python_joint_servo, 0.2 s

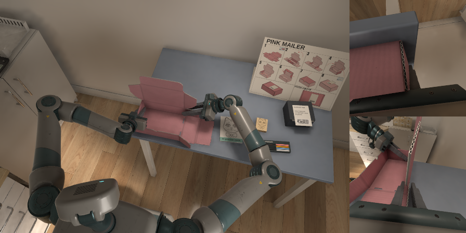R joints 68 41 -63 84 -61 67 -59, 677 -109 52, -1 83 -56, 100 1 0, 22. L joints 86 33 -102 130 -159 93 -79, 650 116 28, 84 1 -54, 0 100 2, 9. Torso joints 507. Base. Camera -22 -260 1207, 49 15 -86, 24 -97 -3
right.servo_j([1.191, 0.721, -1.098, 1.469, -1.073, 1.164, -1.033])
right.gripper.move(0.022)
left.servo_j([1.499, 0.576, -1.785, 2.267, -2.768, 1.617, -1.384])
left.gripper.move(0.009)
torso.move(0.507)
base.move(0.000, 0.000, 0.000)

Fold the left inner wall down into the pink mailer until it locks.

right.servo_j([1.168, 0.787, -1.050, 1.411, -1.002, 1.246, -1.135])
left.servo_j([1.489, 0.563, -1.812, 2.265, -2.830, 1.647, -1.380])
left.gripper.move(0.000)
